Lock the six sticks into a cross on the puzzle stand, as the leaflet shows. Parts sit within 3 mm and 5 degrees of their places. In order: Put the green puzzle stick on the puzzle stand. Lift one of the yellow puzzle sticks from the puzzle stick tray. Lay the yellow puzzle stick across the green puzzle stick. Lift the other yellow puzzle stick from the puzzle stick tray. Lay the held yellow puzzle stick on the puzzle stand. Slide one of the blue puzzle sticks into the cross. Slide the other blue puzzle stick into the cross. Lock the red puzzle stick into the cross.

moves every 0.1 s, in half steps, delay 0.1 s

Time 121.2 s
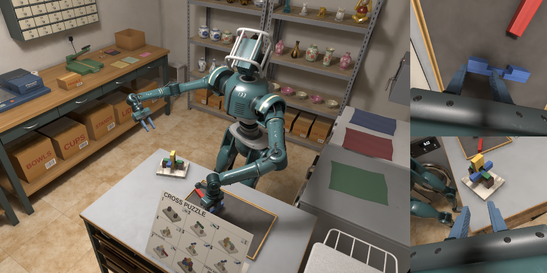C536 R428747605557561445431500428034e458717679 L518782482501600500575499566043e588704494

L464456556500486500500
L452460574500482500500
L446464584502480500500
L444466588502478500500e448486508
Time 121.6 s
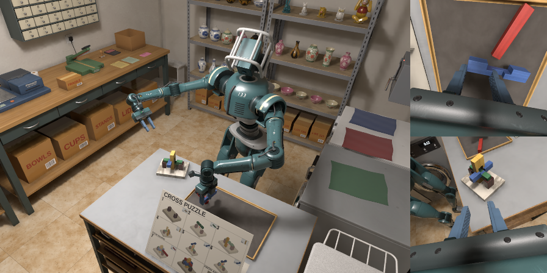C536 R428747605557561445431500428034e458717679 L510773494500600500567500574043e584701494

L444466588502478500500
L444464588500478500500
L444466588500478500500
L444466586502476500500
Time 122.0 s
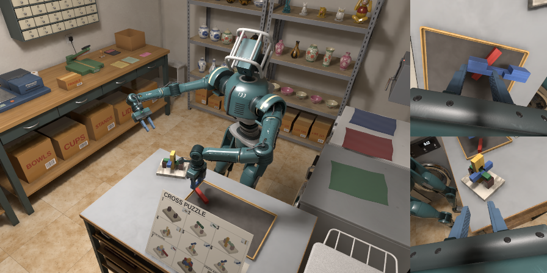C536 R428747605557561445431500428034e458717679 L498765513500600500554500584043e572699497

L444466586502476500500
L444464588502478500500
L444464588500478500500
L444464586500478500500
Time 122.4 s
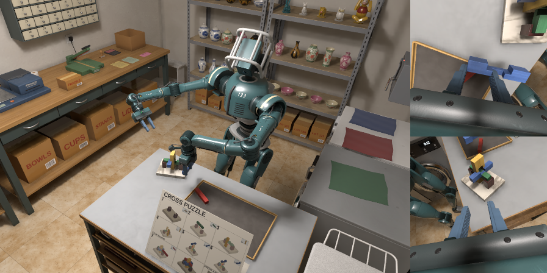C536 R428747605557562445431500428034e458717679 L486758531500600500539500592043e558698503

L444466586500478500500
L446468584500478500500
L448472580500480500500
L460486564502484502500
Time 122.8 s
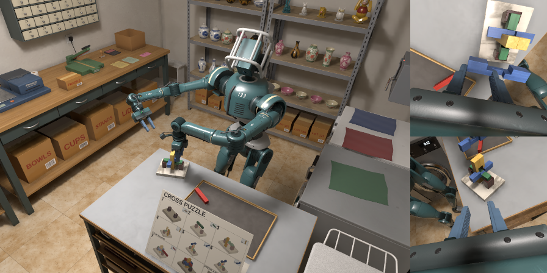C536 R428747605557562445431500428034e458717679 L474751549501600499523500597043e542695513

L472502542502490502500
L486512520
L496514506500498500500
L500510500
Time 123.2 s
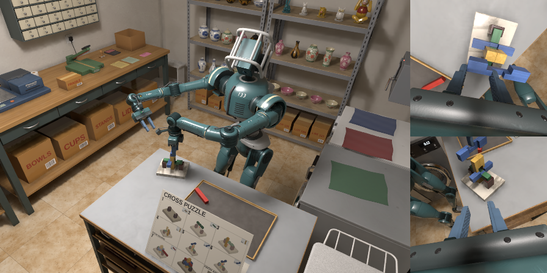C536 R428747605557561445431500428034e458717679 L469751557500600500517500599043e535695521

hold
hold
hold
L500504498
L500510498498502500500
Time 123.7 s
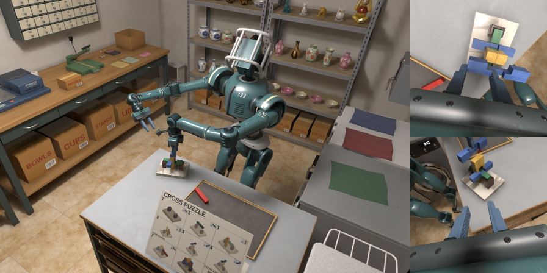C536 R428747605557561445431500428034e458717679 L469752557500600500517500599043e535695521

L502516498
L502518500498502500500
L500520498498500500500
L500522500
